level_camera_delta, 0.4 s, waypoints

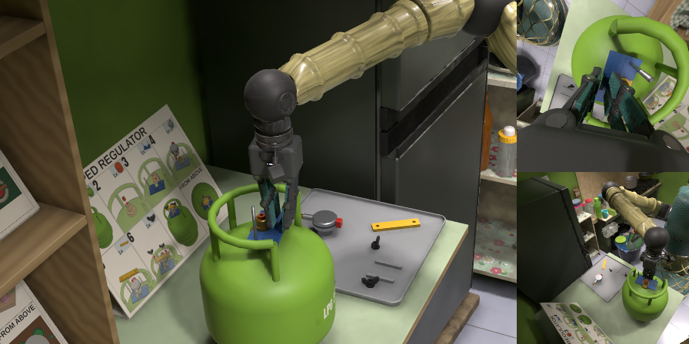R -23 863 1249, 1 100 0, -96 1 29, 16. Camera 1167, -4 53 85, 100 7 0

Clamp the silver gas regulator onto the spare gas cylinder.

R503436510502504507540
